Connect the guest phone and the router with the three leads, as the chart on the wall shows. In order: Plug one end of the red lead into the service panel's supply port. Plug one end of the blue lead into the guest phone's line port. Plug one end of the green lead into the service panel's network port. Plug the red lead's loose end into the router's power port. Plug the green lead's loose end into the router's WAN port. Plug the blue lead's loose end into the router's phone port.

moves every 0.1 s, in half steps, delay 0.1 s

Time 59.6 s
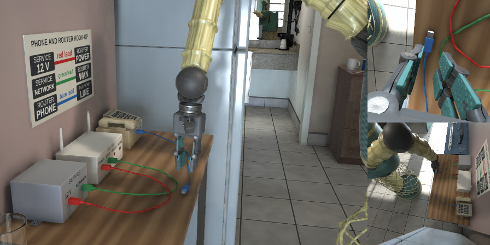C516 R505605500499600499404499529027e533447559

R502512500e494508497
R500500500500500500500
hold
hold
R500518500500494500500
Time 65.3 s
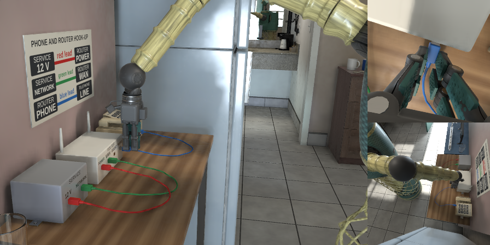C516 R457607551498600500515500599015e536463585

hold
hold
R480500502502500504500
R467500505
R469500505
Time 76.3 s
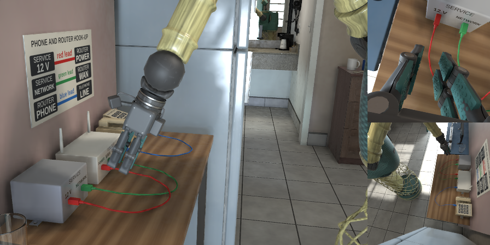C516 R467582452459591502514504599027e547430488

hold
R498502504
hold
hold
hold
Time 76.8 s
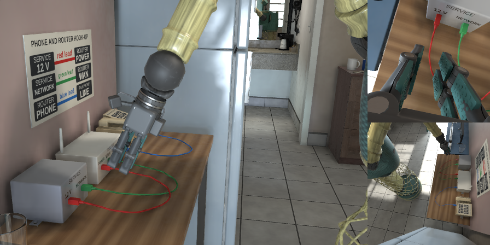C516 R467582452459591502514504599027e547430488

hold
hold
hold
hold
hold
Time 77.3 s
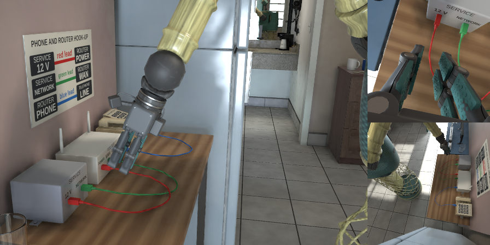C516 R467582452459591502514504599027e547430488

hold
hold
hold
hold
hold
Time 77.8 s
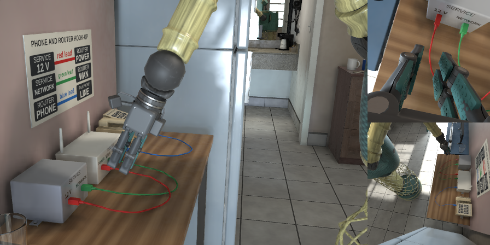C516 R467582452459591502514504599027e547430488

done
